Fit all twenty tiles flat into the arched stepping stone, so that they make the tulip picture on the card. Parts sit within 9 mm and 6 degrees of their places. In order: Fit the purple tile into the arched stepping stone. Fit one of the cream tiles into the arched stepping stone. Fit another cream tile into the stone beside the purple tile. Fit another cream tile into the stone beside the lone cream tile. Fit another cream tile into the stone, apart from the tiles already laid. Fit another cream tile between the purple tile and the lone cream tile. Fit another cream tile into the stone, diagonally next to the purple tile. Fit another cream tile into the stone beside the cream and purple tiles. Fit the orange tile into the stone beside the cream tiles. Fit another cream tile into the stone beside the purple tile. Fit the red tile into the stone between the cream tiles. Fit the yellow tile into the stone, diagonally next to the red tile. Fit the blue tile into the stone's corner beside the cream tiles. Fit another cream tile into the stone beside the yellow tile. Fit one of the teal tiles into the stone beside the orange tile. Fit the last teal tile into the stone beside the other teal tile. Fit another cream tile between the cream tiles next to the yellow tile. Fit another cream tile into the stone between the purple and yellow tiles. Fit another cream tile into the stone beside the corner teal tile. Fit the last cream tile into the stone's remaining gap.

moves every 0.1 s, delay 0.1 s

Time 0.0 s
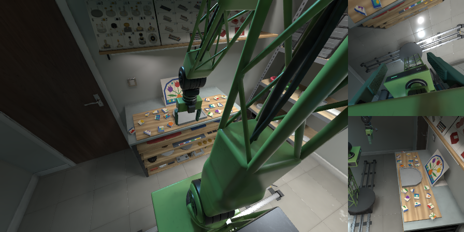C544 R516616357500600500597500523104e532464286

hold
R498501503499501501500
R496502509498502502500
R491504520497503503500
R486506531495504504500
R481508542494505505500
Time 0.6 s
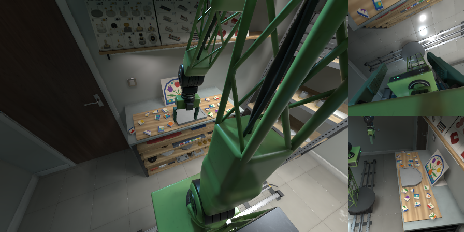C544 R512618365496600495598505518104e530465298

R478510549494506506500
R477510552494506507500
R476510553494506507500
R476510553495506507500
R475509553495505507500
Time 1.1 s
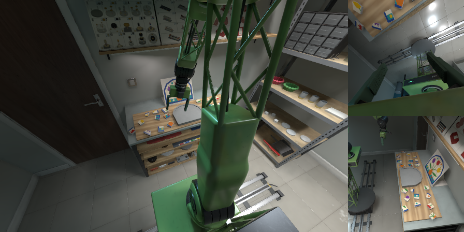C544 R499623393483597484598518506104e524473330

R476509553495505507500
R476510555496506507500
R476510554496506508500
R476509553496506508500
R477509553496506508500
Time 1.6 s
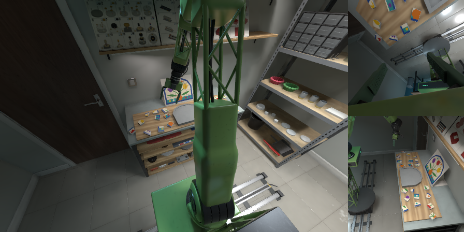C544 R487628420470593478595530495104e520483354

R477509552496506508500
R480507545497506507500
R484506535498505506500
R489503521499503504500
R494502512499502503500
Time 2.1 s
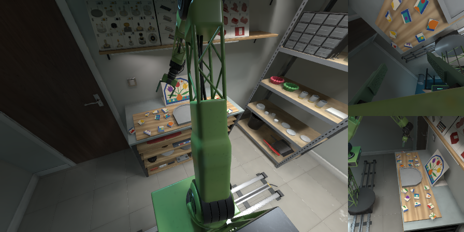C544 R477632443457587475590540483104e518496375

R497500505
hold
R500500500
hold
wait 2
B500499499
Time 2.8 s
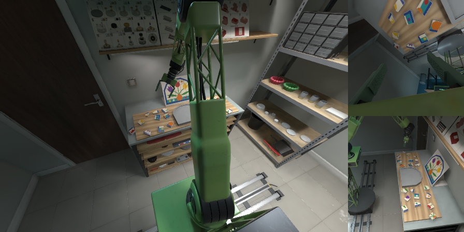C544 R476632445455586475589542482104e518498378

B500496490
B500490475
B500483459
B501477446
B502473437
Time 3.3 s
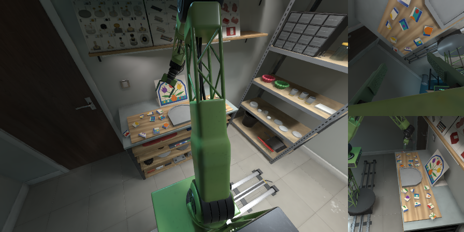C544 R476632445455586475589542482104e522498379

B503472433
B505472432
B506474436
B506477444
B506482455
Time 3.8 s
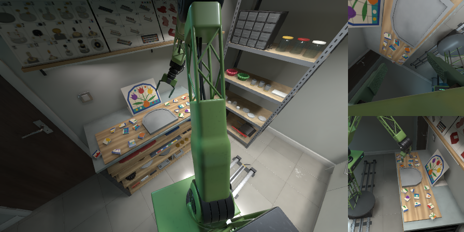C544 R476632445455586475589542482104e518498378

B505489470
B502495486
hold
hold
hold
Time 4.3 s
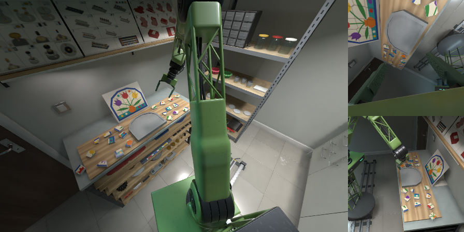C544 R476632445455586475589542482104e517498378

hold
hold
hold
R495502501502497498500
R488504501505493497500
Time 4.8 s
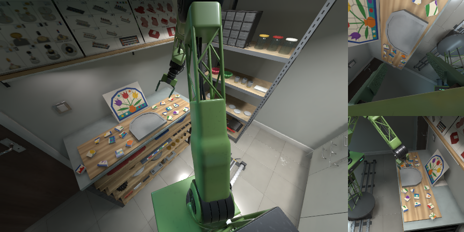C544 R476632445455586475589542482104e518498378

R475509502508489495500
R466512503511486493500
R455515504512484493500
R449516505513483494500
R447517506514483495500
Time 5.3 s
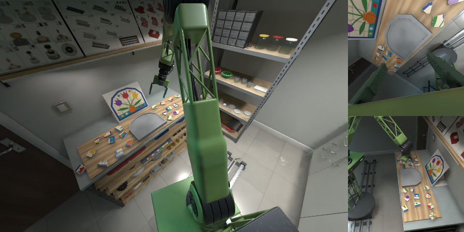C544 R458638447470594482594532512104e500501377

R446516505514483497500
R445515505514483498500
R445516506515483499500
R444515506515484500500
R444514506515484501500
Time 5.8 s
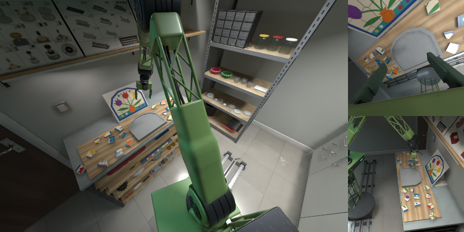C544 R431646449478598498586521546104e483505376

R445514507515483502500
R448513506514484503500
R457511504512487504500
R468508504509490504500
R481504502506493503500
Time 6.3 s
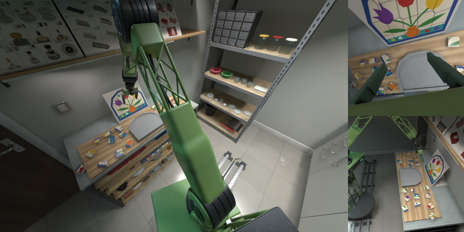C544 R401654452472595516567507574104e465513375

R490502502503496502500
hold
hold
hold
hold
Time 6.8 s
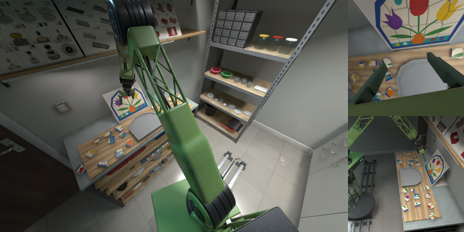C544 R396655453469593518562506578104e463514375

R500500500
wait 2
R505506510503504497500
R510511520507507495500
R511513524508507495500
R512512523507507495500
R512513523506507495500
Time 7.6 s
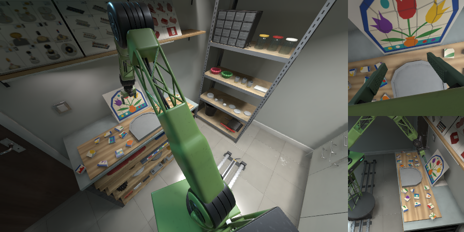C544 R400659461477593529569495572104e461518378

R512514523506507495500
R512512523506507495500
R511510520505506495500
R509509517504504496500
R506505510503502498500
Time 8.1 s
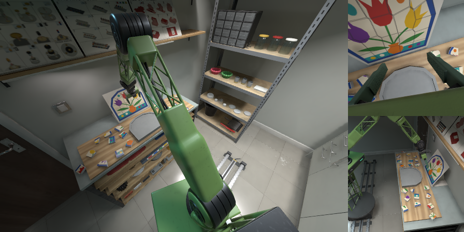C544 R406665472488591539576483563104e459523382

R502502504501501499500
hold
hold
hold
R506498500498499499500
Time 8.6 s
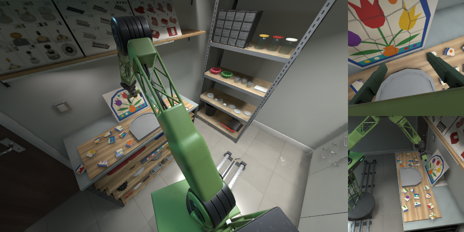C544 R407667475491591541577480561104e458525384

R514495500496498497500
R528489501494497495500
R539484502492496493500
R550480504491495492500
R555478504490495492500
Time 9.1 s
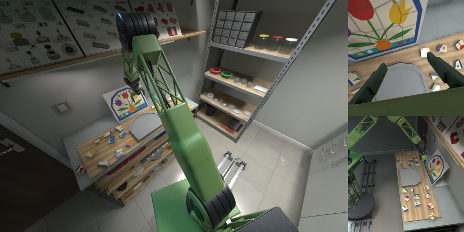C544 R419662475496594533572480566104e465521385

R558477504490496492500
R558476504491496491500
R559476504491495491500
R559476505491495490500
R558477506492496490500
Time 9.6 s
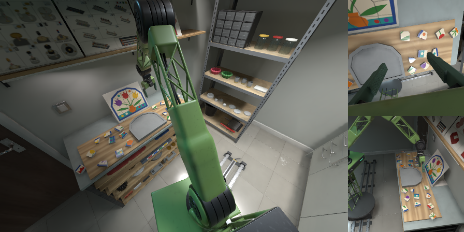C544 R450650477508598517563482576104e482514386

R554478505492496490500
R545482504493496491500
R533486503495497493500
R520491502497498495500
R511495501499499497500
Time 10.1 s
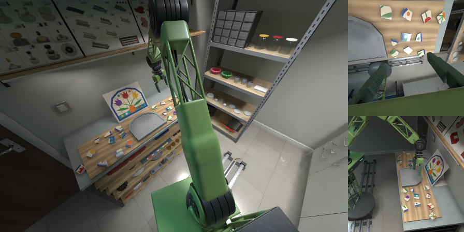C544 R476639480523597505554483583104e494511387

hold
hold
R500500500
hold
hold
R502506499500501501484
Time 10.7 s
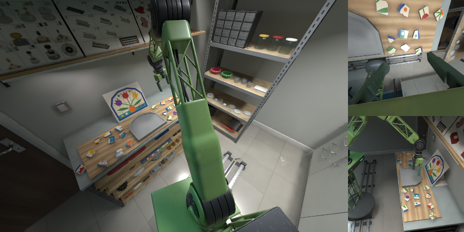C544 R479638480525597504553483583104e494511388

R505514499499502502500
R510527499499504503500
R514538498500505505500
R517548496500506506500
R519553495500506506500
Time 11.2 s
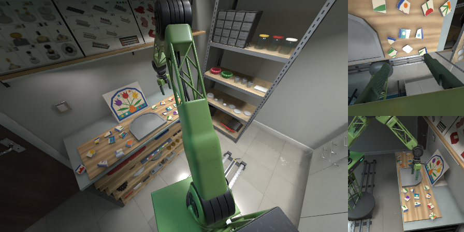C544 R484654479518598502560487579088e498516394

R521556496499506505500
R521556496499506505500
R521556496500506506500
R520555496501505506500
R520554496501506506500
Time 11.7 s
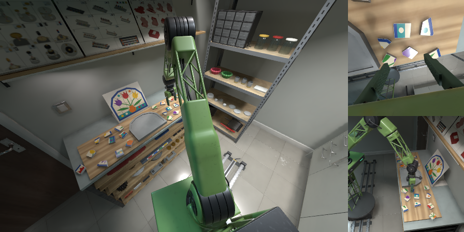C544 R496685476508600500569495572088e505530409

R518551496500506506500
R516541497500505505500
R511530498501503503500
R507518498501502502500
R503509499
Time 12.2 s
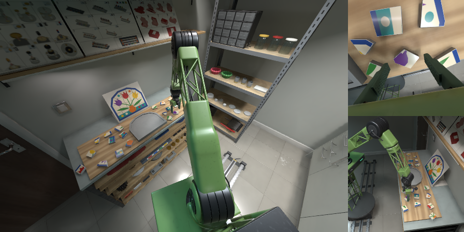C544 R503705475501600500575499566088e511541418

hold
R500501500
hold
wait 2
R500504500
R499507500500499500490
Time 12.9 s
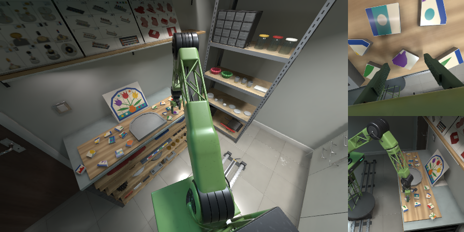C544 R504707475500600500575500566088e512543419

R499509500
R500508500
R500507500
R500505500
hold
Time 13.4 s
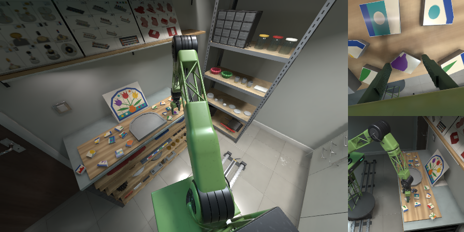C544 R503711475500600500575500566078e512545421

hold
R500500500500500500480
hold
hold
R500501500
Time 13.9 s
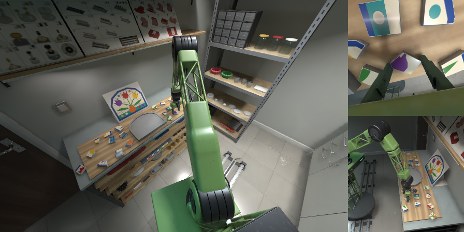C544 R503711475500600500575500566070e512546421

hold
hold
R500494500
R499486500
R495473498500498500500
R488465494500496500500
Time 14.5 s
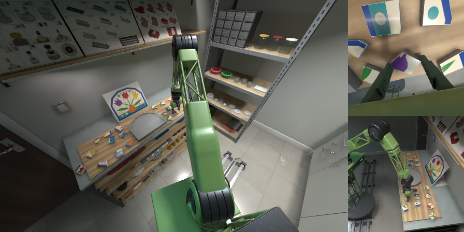C544 R503708475500600500575500566070e512544420

R473469486500492500500
R458479479500489500500
R449491476499488500500
R448497474499488500500
R448500474500488500500
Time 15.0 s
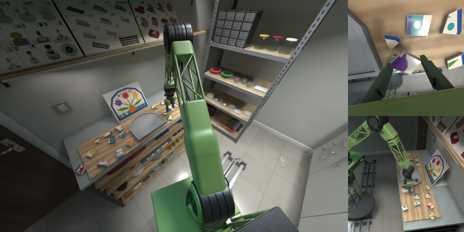C544 R483695465500600500561500579070e496532408

R447500474500488501500
R447499474500488501500
R447500474500488500500
R447500474500488500500
R447499474499488500500
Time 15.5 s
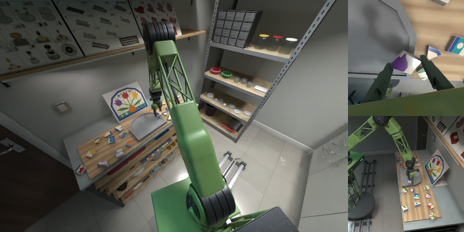C544 R457695452500600500544500590070e479531401

R448499474499488500500
R447500474500488501500
R448501475500488501500
R452502476500489500500
R462505481500490500500
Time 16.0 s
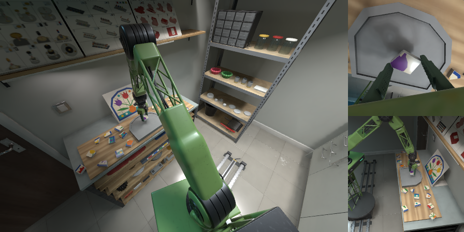C544 R426696436500600500520500598069e456532388

R473509487500492501500
R486509494500495501500
R495507498
R499503499500499500500
hold
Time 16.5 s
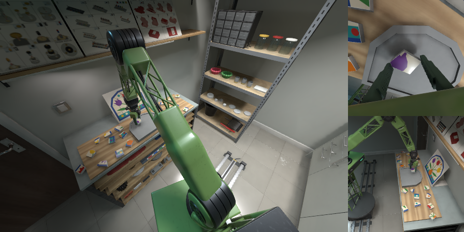C544 R416699432500600500510500600069e450535387

hold
hold
hold
R500501500500499500500
R500502500500497500500
R500503500500496500500
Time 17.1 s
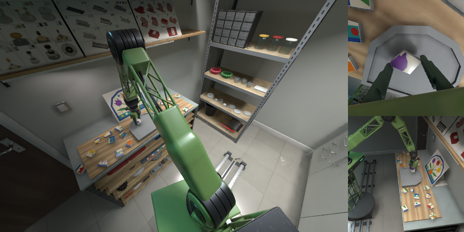C544 R416700431500600500508500600069e449535387

R500504500
R500505500
R500505500
R500505500
R500505500
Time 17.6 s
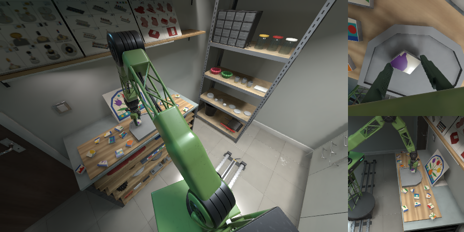C544 R416702431500600500505500600069e449537388

R500505500
R500505500
R500504500
R500503500
hold
